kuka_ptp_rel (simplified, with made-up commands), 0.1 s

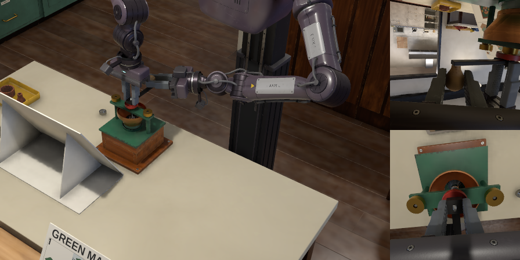R joints 104 22 -115 99 -68 10 -19, 467 -77 192, 0 0 -100, 9 -100 0, 22. L joints 49 45 -110 119 32 -7 42, 374 -84 206, 48 -87 -12, 88 48 0, 25. Torso joints 814. Base. Camera 1402 938 1200, -60 -49 -63, -65 76 3

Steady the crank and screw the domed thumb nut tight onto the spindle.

R: GRIP(39.6)
L: GRIP(15.6)
